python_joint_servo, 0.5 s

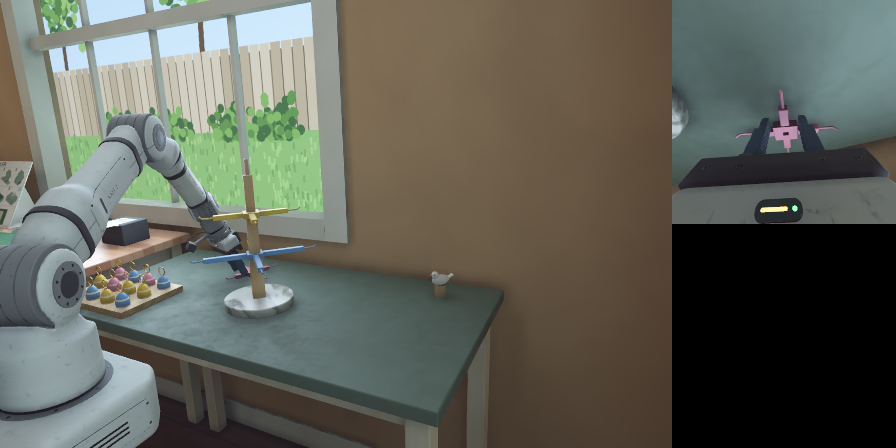R joints -24 58 72 -28 36 66, 754 235 30, 37 -14 -92, 37 93 0, 40. Torso joints 415. Camera -278 -691 487, 84 48 -24, 48 -88 -5
arm.servo_j([-0.412, 1.015, 1.257, -0.496, 0.632, 1.159])
arm.gripper.move(0.040)
torso.move(0.415)

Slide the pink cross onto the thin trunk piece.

arm.servo_j([-0.408, 1.036, 1.245, -0.508, 0.618, 1.168])
